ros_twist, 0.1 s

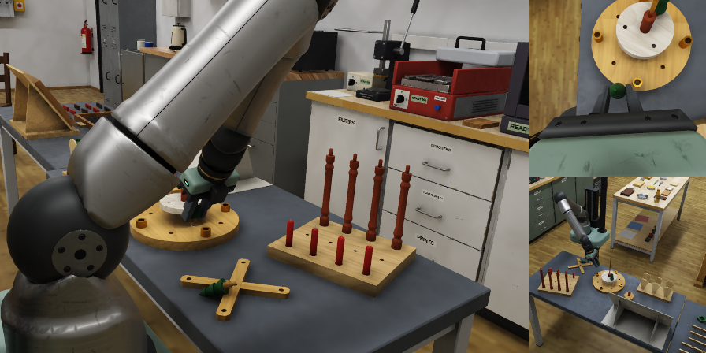R 384 356 94, -5 49 -87, 99 10 0, 28. Base. Camera -90 -484 494, 58 75 -31, 80 -60 5

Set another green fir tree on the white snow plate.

twist: {linear: {x: 0.128, y: 0.176, z: 0.066}, angular: {x: 0.02, y: -0.01, z: -0.17}}
gripper: {position: 0.000}
cmd_vel: {linear: {x: 0.000, y: 0.000}, angular: {z: 0.00}}
